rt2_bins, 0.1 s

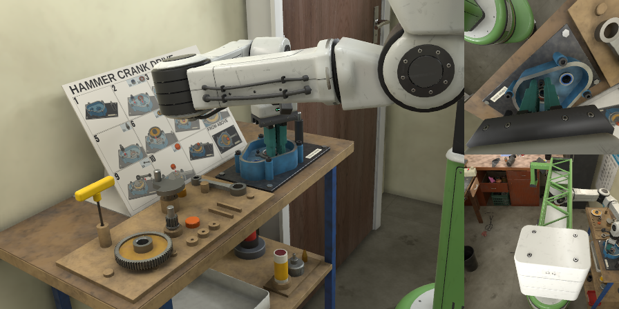R 122 -431 914, 0 0 -100, 92 -39 0, 15. Base. Camera 983 283 1376, -65 -65 -38, -68 73 -7

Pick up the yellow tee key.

0 134 127 137 128 128 124 214 128 128 128
